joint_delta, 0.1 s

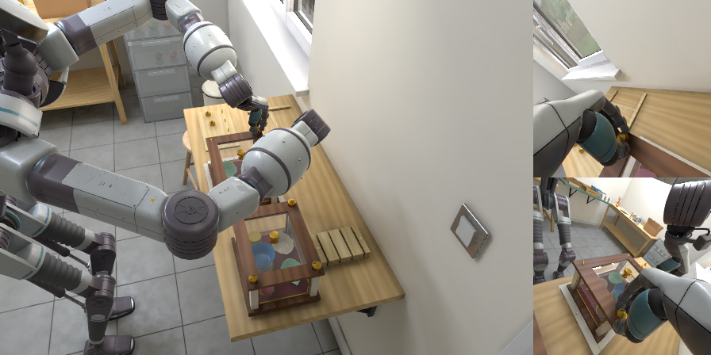R joints 105 37 -82 78 117 -83 -79, 752 -118 168, 0 -1 -100, -46 89 -1, 16, tips 21 40 153, 34 77 155, 9 76 154. L joints 129 28 -117 103 68 -91 130, 749 111 168, 0 1 -100, -60 -80 -1, 15, tips 20 -40 153, 33 -75 154, 9 -76 154. Torso joints 461. Base. Camera 473 -1040 1067, 19 69 -70, 97 -25 1

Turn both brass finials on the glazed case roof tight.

R499560490588451653725485t502512496i499494498m500495498 L521560479566405639319485t502487496i499506498m500505498 T499 B500500500
